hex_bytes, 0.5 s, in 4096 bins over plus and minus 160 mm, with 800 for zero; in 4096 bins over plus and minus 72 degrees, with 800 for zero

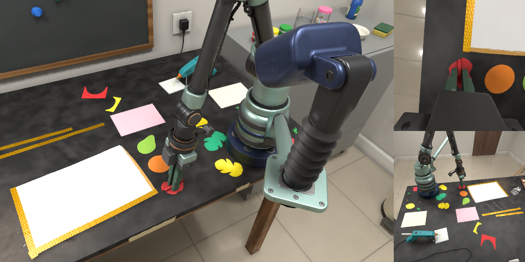R -15 661 481, -12 99 -8, -56 0 83, 8. Camera 675, 5 69 72, 100 -7 0

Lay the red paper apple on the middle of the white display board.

8368137107FF7FE806FF5
